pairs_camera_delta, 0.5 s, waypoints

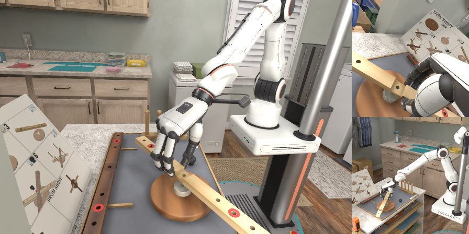R 4 137 589, -11 94 32, -79 12 -60, 30, tips 21 44 176, 33 95 178, 8 96 177, -14 61 79, -31 60 72. Camera 448, 6 -92 -39

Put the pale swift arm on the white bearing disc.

position x=-1 y=+9 z=+4 rotation rx=+0.3 ry=+0.6 rz=+0.4 grip=-15 thumb thumb_x=+3 thumb_y=+30 thumb_z=-10 index index_x=-2 index_y=-17 index_z=-5 middle middle_x=-1 middle_y=-13 middle_z=-4 ring ring_x=+0 ring_y=+0 ring_z=+0 little little_x=+1 little_y=+0 little_z=+0
